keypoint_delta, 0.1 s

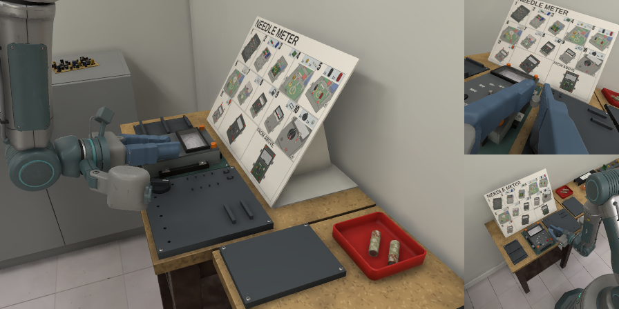R -129 366 656, 82 23 53, 54 -1 -84, 13. Base. Camera 431, -1 50 86, 100 3 0

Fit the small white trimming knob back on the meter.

R503503534503499495490499518 B500500500
